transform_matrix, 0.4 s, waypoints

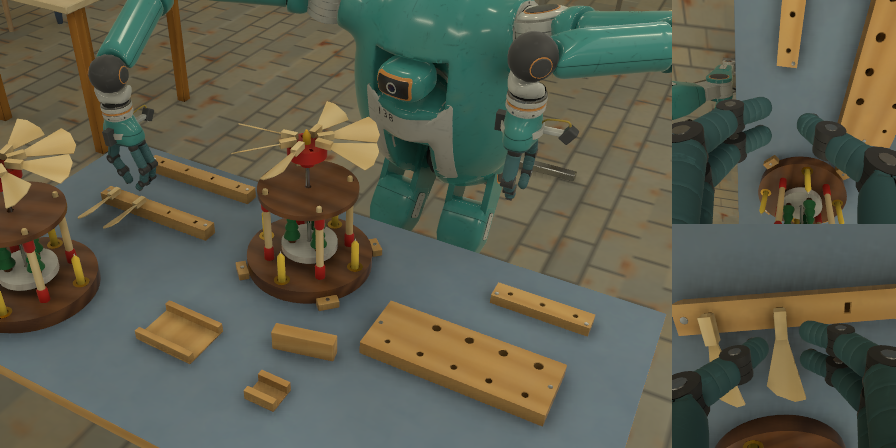R 511 -431 851, -3 6 -100, -4 100 6, 22, tips 0 -20 145, 12 19 147, -12 19 146. L 369 314 1020, -9 -2 -100, 99 10 -9, 18, tips 0 18 145, 12 -17 146, -12 -16 146. Base. Camera 1414 628 1709, -68 -43 -59, -53 85 0
right matrix: -0.999 -0.042 -0.026 0.511 -0.043 0.997 0.063 -0.431 0.023 0.064 -0.998 0.851; gripper: 0.022; thumb: 0.000 -0.020 0.145; index: 0.012 0.019 0.147; middle: -0.012 0.019 0.146
left matrix: -0.102 0.991 -0.088 0.369 0.995 0.101 -0.015 0.314 -0.006 -0.089 -0.996 1.020; gripper: 0.018; thumb: 0.000 0.018 0.145; index: 0.012 -0.017 0.146; middle: -0.012 -0.016 0.146
base: 0.000 0.000 0.000

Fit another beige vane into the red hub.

right matrix: -0.998 -0.050 -0.030 0.512 -0.052 0.996 0.073 -0.433 0.026 0.074 -0.997 0.804; thumb: 0.000 -0.019 0.145; index: 0.012 0.019 0.146
left matrix: -0.102 0.991 -0.090 0.369 0.995 0.101 -0.015 0.315 -0.006 -0.091 -0.996 1.019; middle: -0.012 -0.017 0.146
